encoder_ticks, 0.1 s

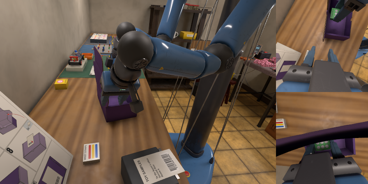R joints -24 16 96 -8 -99 30, 546 -46 130, 26 -4 -96, -15 -99 0, 51. L joints 4 30 76 34 -105 -94, 612 129 170, 2 -54 -84, -99 13 -10, 45. Torso joints 756. Base. Camera 772 532 441, -47 -74 -48, -86 50 7
1777,2233,3135,1952,923,2393,51,2089,2391,2914,2432,857,981,45,756,0,0,2048

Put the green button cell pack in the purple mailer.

1757,2242,3043,1956,1004,2422,48,2088,2391,2915,2432,857,982,45,756,0,0,2048
